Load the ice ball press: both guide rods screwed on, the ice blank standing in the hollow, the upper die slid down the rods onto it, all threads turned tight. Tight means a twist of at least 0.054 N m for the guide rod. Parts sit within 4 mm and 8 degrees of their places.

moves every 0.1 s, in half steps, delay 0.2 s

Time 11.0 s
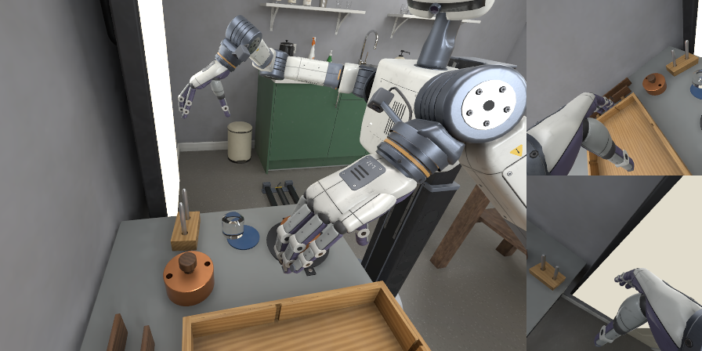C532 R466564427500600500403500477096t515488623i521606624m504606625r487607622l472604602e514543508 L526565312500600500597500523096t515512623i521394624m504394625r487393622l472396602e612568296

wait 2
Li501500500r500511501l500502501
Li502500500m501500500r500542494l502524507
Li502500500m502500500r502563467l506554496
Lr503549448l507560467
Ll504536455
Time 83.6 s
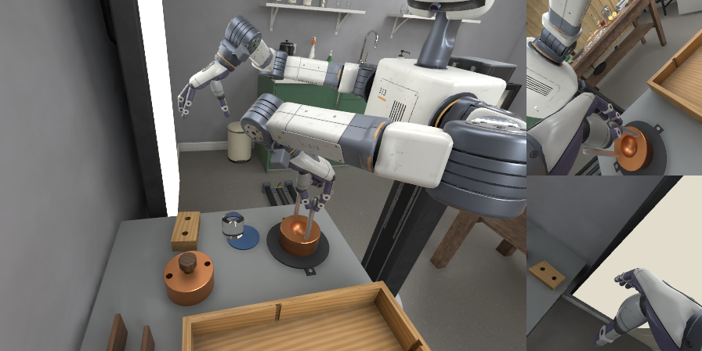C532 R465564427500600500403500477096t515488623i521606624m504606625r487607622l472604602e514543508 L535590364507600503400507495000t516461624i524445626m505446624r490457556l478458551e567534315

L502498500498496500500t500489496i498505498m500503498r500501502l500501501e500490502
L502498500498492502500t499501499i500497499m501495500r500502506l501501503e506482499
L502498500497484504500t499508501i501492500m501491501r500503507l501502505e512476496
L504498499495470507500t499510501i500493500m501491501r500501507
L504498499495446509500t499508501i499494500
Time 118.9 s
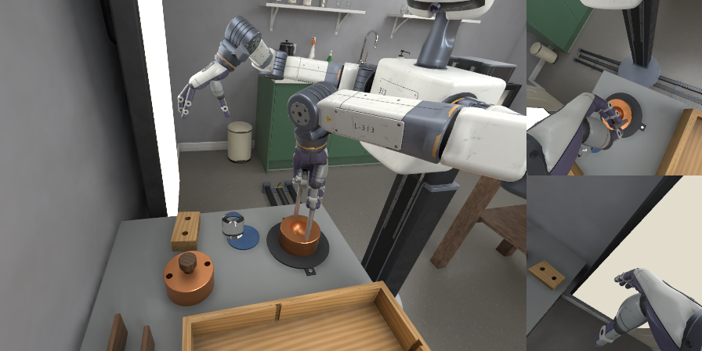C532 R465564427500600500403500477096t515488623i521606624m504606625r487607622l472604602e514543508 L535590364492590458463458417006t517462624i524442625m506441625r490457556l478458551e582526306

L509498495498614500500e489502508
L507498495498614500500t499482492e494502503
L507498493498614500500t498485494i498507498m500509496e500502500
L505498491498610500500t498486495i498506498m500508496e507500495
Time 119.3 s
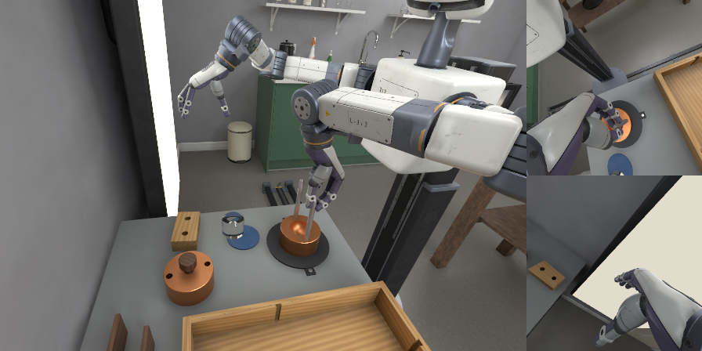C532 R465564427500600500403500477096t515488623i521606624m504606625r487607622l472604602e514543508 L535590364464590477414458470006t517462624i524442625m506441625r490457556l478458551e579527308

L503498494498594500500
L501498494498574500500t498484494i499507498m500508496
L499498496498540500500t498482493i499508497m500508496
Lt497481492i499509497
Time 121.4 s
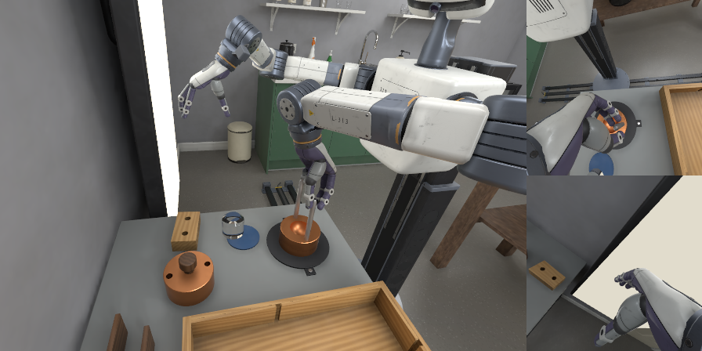C532 R466564427500600500403500477096t515488623i521606624m504606625r487607622l472604602e514543508 L536589364489589455433460438017t516469624i524437625m506437625r490460561l479461555e573526313

L493500493501388490500r500500502l500500502e539504473
L493500491501388492500r500500501e546504470
L495502491503390492500e558510464
L497500490505390491500e568508463
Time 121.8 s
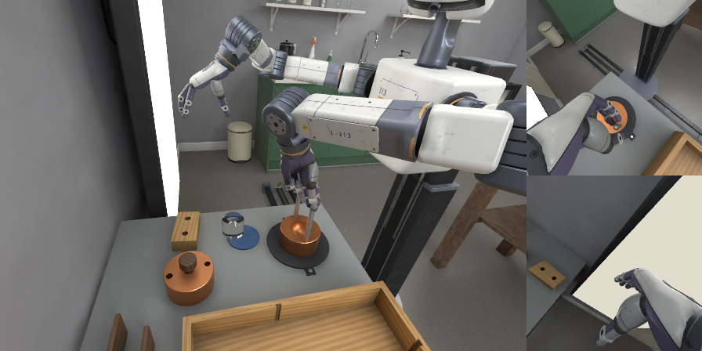C532 R466564427500600500403500477096t515488623i521606624m504606625r487607622l472604602e514543508 L535589364532587461495461408018t516469624i524437625m507436625r490460565l478461559e577526309

L501500490507388493500e582508461
L503500490507390495500e588508464
L507502491510388497500e596514467
L507500491510388499500
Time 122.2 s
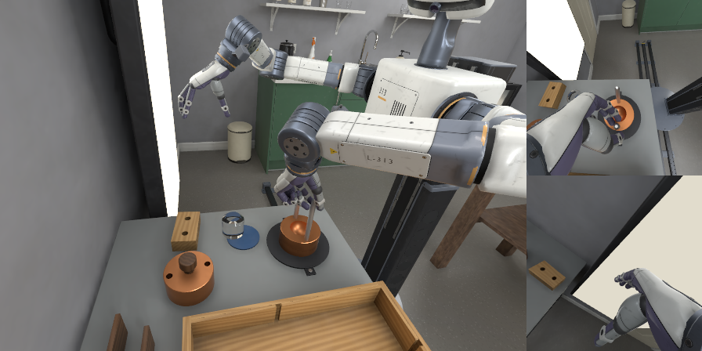C532 R466564427500600500403500477096t515488623i521606624m504606625r487607622l472604602e514543508 L535589363554584500560462430018t516469624i524437625m507436625r490460566l478460559e591527302

L507500493510394501500
L509500495510400501500
L510502497510410501500
L508500499510422503500e552538493
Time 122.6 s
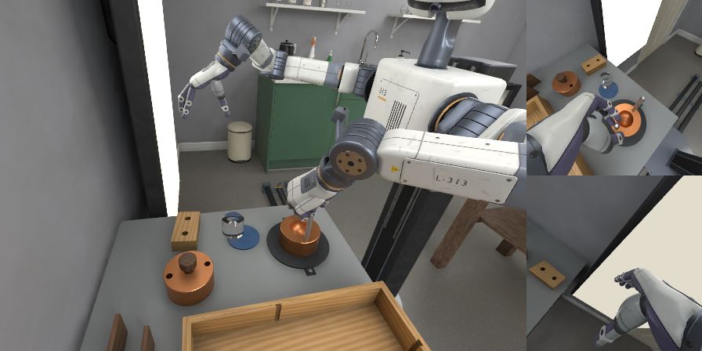C532 R466564427500600500403500477096t515488623i521606624m504606625r487607622l472604602e514543508 L536589363537582543593464490018t516469624i524437625m507436625r490460566l478460559e611531296

L504500499506446503500e530532496
Lm500501500
L500500500500494500500
hold
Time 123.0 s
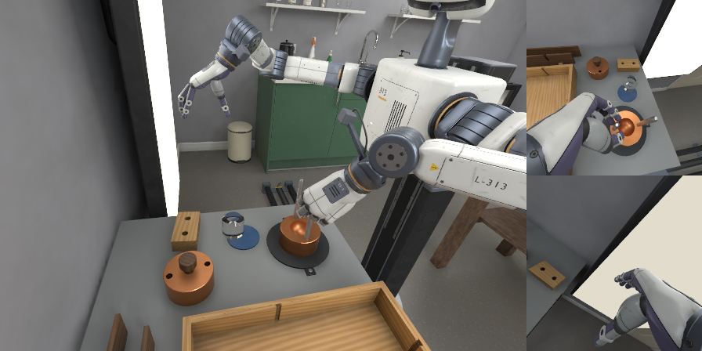C532 R466564427500600500403500477096t515488623i521606624m504606625r487607622l472604602e514543508 L536589364507579561586465537018t516469624i524437625m507436625r490460566l478460559e622538294

L500500500
Lt499496500i499505500m499500500
L500502500
L500502500500504500500t500496500i500505500
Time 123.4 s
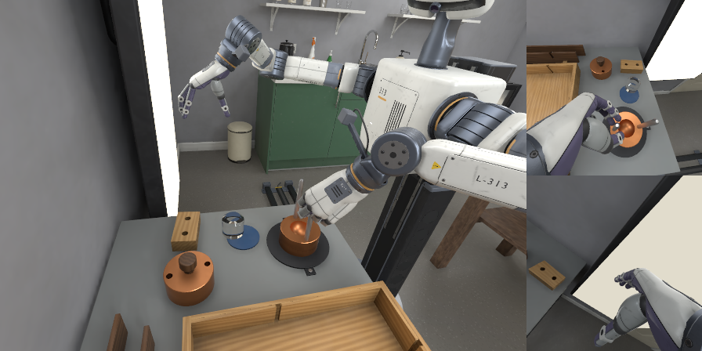C532 R466564427500600500403500477096t515488623i521606624m504606625r487607622l472604602e514543508 L536589363505579561585465539018t516469624i524437625m507436625r490460566l478460559e622539294

L500502500500508500500t500496500i500505500m501500500
L498500498500514500500i500501500m501500500
L498500500500524500500t500497500i500499499
L496500501500538500500t500499500i499503499m500501500
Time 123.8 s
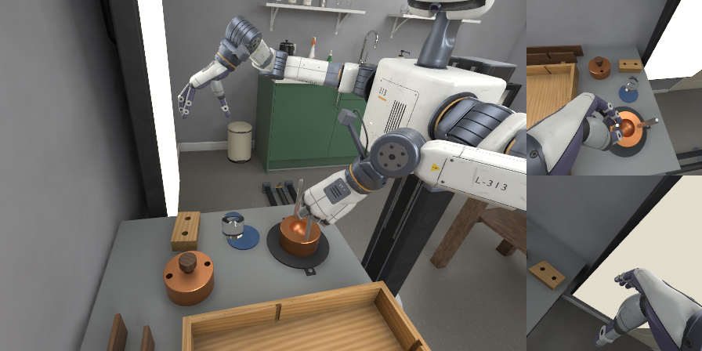C532 R466564427500600500403500477096t515488623i521606624m504606625r487607622l472604602e514543508 L536590363507579561586465536010t515464624i524442626m506436625r490460566l478460559e622539294

L494500501500554500500t501493497i499508498m500504498r500500498l501500499
L492500501500568500500t501487495i498511497m499507497r500500497l501500497
L492500503502574500500t502484494i498511496m499508497r500500497
L494500503502574500500t501482493r500500497l501500497
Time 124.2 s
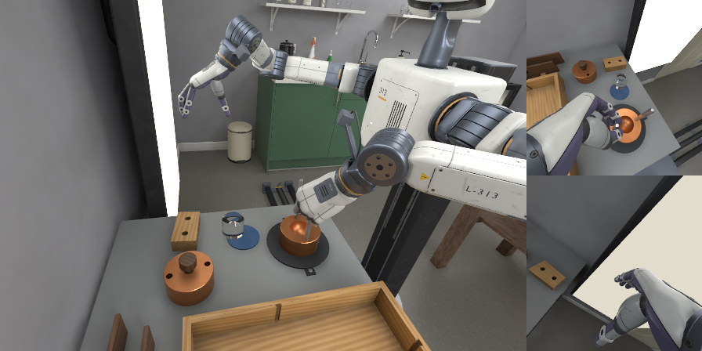C532 R466564427500600500403500477096t515488623i521606624m504606625r487607622l472604602e514543508 L536590363525579556593464508007t515463624i524444626m506437625r490460565l479460559e619538294

L494500503500574500500t501481492m500508497r500500497e429484513
L497500504500574500500t500480491i498509496m500509497r500500497l500500498
L497498504500574500500t500477490i497510496m500510497r500500497l500500498
L497500504500574500500m500510496l500500498e421490527
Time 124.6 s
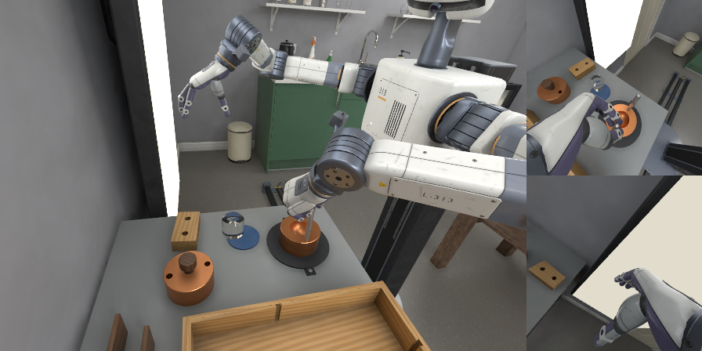C532 R466564427500600500403500477096t515488623i521606624m504606625r487607622l472604602e514543508 L535590363550579536585464461006t517463624i524446625m506438624r490460561l479460555e606535296

L497500506500574498500m500511496r500499497l500499498
L497500504500574498500t499477490l500499498
L497500504500574498500
L499498504500572498500t498477490r499499499l500499499e432494537
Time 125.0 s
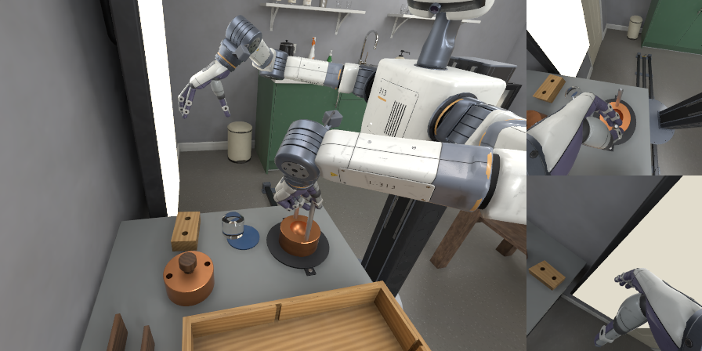C532 R466564427500600500403500477096t515488623i521606624m504606625r487607622l472604602e514543508 L536590364561579506554464424005t517462624i523447625m505438624r490459558l479460552e590533301

L499498504498574498500
L497500504498570500500
L497500504498560498500t496478490i499507497r500498499e450492537
L496498503498544498500
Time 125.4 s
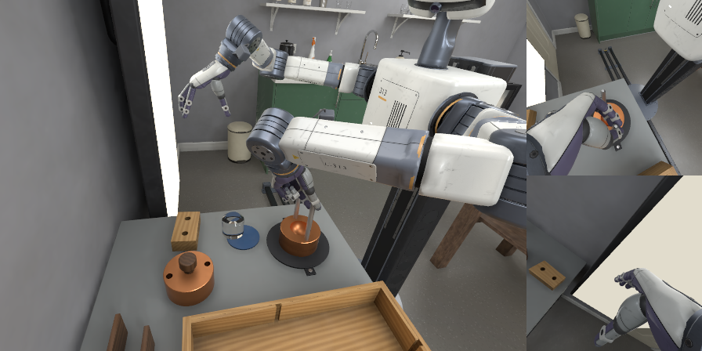C532 R466564427500600500403500477096t515488623i521606624m504606625r487607622l472604602e514543508 L536590364556579475509465407004t518462624i523448624m505438624r490459556l478459551e576533308

L496498501498524500500
L494500501t494478490i499505498
hold
L494500501496500499500
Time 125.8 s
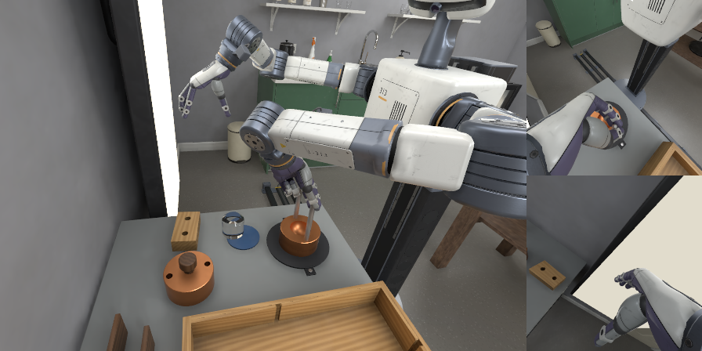C532 R466564427500600500403500477096t515488623i521606624m504606625r487607622l472604602e514543508 L536590364547580462484466407003t518462624i523449624m505438624r490457556l478458551e570532313

Lt497481492i499504499m500510497
L494498501t497491497i500502500m500504499
L494496501t500501500i500499500m500499500
Lt500502500i500497500m500497500
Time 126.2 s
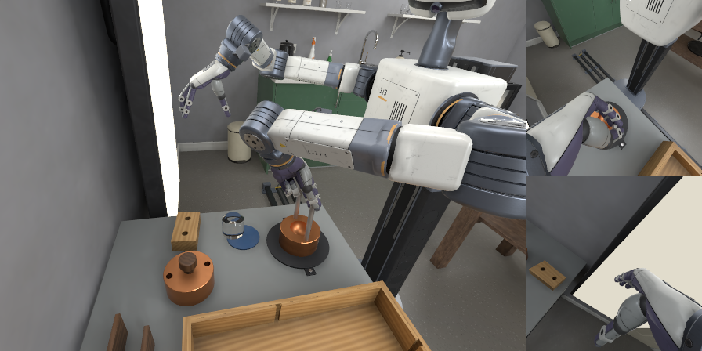C532 R466564427500600500403500477096t515488623i521606624m504606625r487607622l472604602e514543508 L536590364548579462483466408004t519462624i523449624m505438624r490457556l478458551e570532313

Lt500504500i500495500m500495500
Lt499507500i501489501m500494501r500501502l500501502
Lt497508500i501489500m501498501r500502506l500501503
Lt497505500i500492500m501502501r500501504l501503504
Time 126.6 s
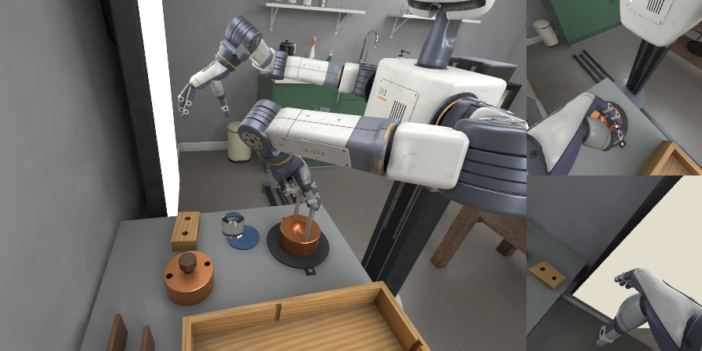C532 R466564427500600500403500477096t515488623i521606624m504606625r487607622l472604602e514543508 L535589364548579461483465408012t518466624i524444625m505434624r490457556l478458551e569532313

Li499498500r500503504l501501505
Lt499500500r500502504
L500500498l500500503
Lr500500502
